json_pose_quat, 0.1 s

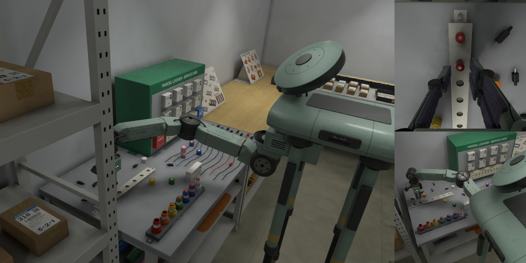R 752 366 67, 0 0 -100, 100 0 0, 31. Base. Camera -9 1142 857, 40 -81 -43, -88 -48 8
{"arm": {"position": [0.752, 0.366, 0.067], "rotation": [0.002, 0.707, 0.707, 0.000], "gripper": 0.031}, "base": [0.000, 0.000, 0.000]}

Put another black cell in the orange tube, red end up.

{"arm": {"position": [0.752, 0.366, 0.053]}}
